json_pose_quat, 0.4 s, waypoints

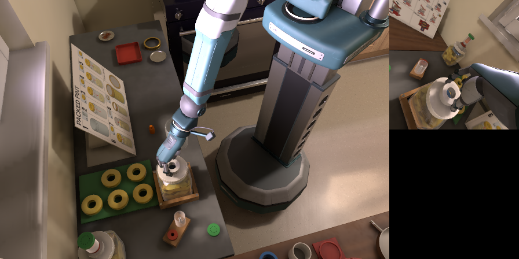R 638 18 952, 0 0 -100, 100 0 0, 17, tips -7 24 124, 36 67 125, 6 44 69. Base. Camera 869 432 1828, -36 -44 -82, -76 65 -2
{"arm": {"position": [0.638, 0.018, 0.952], "rotation": [0.001, -0.705, -0.709, 0.001], "gripper": 0.017, "thumb": [-0.007, 0.024, 0.124], "index": [0.036, 0.067, 0.125], "middle": [0.006, 0.044, 0.069]}, "base": [0.000, 0.000, 0.000]}

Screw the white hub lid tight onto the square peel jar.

{"arm": {"rotation": [0.002, -0.705, -0.709, 0.000], "gripper": 0.004, "thumb": [0.006, 0.030, 0.125], "index": [0.027, 0.059, 0.123]}}
